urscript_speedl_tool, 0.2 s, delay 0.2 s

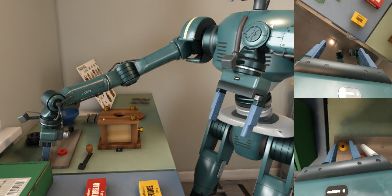R -350 417 695, -21 97 -8, -33 1 94, 38. L 197 212 513, -29 95 -12, -39 0 92, 102. Base. Camera 444, 0 28 96, 100 0 0

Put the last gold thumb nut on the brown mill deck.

speedl(in_tool([0.000, 0.000, 0.000, 0.00, 0.00, -0.02]), a=5) # right
rq_move(220) # right
speedl(in_tool([0.000, 0.000, 0.000, 0.00, 0.00, 0.00]), a=5) # left
rq_move(19) # left
set_base([0.000, 0.000, 0.00])
